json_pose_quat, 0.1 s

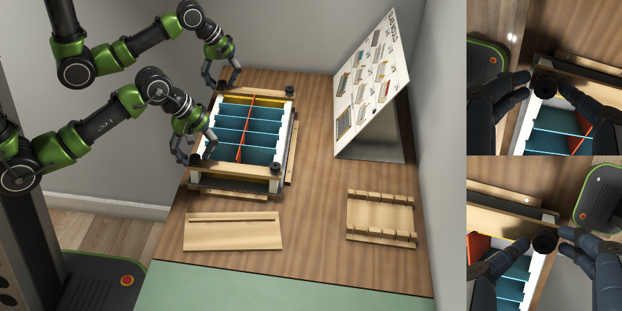R 456 38 960, 4 2 -100, -94 -33 -5, 33, tips 0 -26 145, 12 25 147, -12 24 147. L 458 390 960, 5 1 -100, 98 20 5, 33, tips 0 26 145, 12 -24 146, -12 -25 146. Base. Camera 731 -963 1833, -13 75 -64, 99 17 0
{"right": {"position": [0.456, 0.038, 0.960], "rotation": [0.021, -0.815, 0.579, -0.012], "gripper": 0.033, "thumb": [0.000, -0.026, 0.145], "index": [0.012, 0.025, 0.147], "middle": [-0.012, 0.024, 0.147]}, "left": {"position": [0.458, 0.390, 0.960], "rotation": [0.015, 0.634, 0.773, 0.019], "gripper": 0.033, "thumb": [0.000, 0.026, 0.145], "index": [0.012, -0.024, 0.146], "middle": [-0.012, -0.025, 0.146]}, "base": [0.000, 0.000, 0.000]}

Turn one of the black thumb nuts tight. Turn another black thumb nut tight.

{"right": {"position": [0.453, 0.030, 0.959], "rotation": [0.022, -0.815, 0.579, -0.013], "gripper": 0.034, "thumb": [0.000, -0.026, 0.146]}, "left": {"middle": [-0.012, -0.024, 0.146]}}
